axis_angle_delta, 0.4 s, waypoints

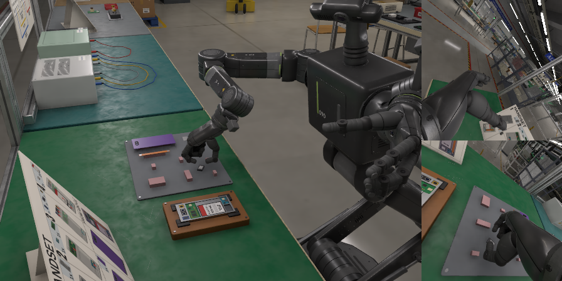R 483 -69 31, 1 1 -100, 96 -28 0, 13, tips 17 27 107, 18 67 107, 6 43 74, -10 40 66, -22 39 60. L 417 495 381, 99 -6 -15, -4 -99 11, 96, tips 15 12 123, 21 -106 124, 4 -106 125, -13 -107 122, -28 -104 102. Base. Camera 752 903 665, -26 -84 -48, -96 30 0

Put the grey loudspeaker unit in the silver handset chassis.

right position: -0.4 -2.4 -0.1; rotation: -0.01 0.04 -1.00 14.1; gripper: 1.4; thumb: 0.0 0.0 0.0; index: 0.0 0.1 0.0; middle: 0.0 0.0 0.0; ring: 0.0 0.0 0.0; little: 0.0 0.0 0.0
left position: 0.0 0.0 0.0; rotation: 0.94 0.34 -0.07 0.1
base: 0.0 0.0 0.0
